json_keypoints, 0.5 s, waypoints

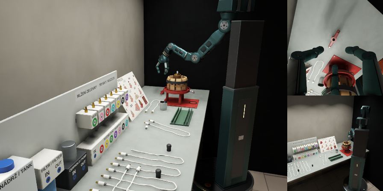R 556 272 212, 0 0 -100, -64 -77 0, 67, tips 0 -44 152, 35 20 153, -36 21 152. Base. Camera -1371 1285 637, 88 -37 -29, -39 -92 -1
{"arm": {"points": [555.7, 272.0, 331.8, 583.4, 305.4, 211.9, 527.9, 238.7, 211.8], "thumb": [0.0, -43.6, 152.5], "index": [35.0, 20.2, 152.6], "middle": [-35.5, 20.5, 152.5]}, "base": [0.0, 0.0, 0.000]}

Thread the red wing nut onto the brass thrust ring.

{"arm": {"points": [555.1, 272.9, 312.9, 582.0, 305.1, 193.0, 528.6, 240.9, 192.8], "thumb": [0.0, -39.9, 152.0], "index": [34.8, 19.8, 152.4], "middle": [-35.2, 20.0, 152.5]}}
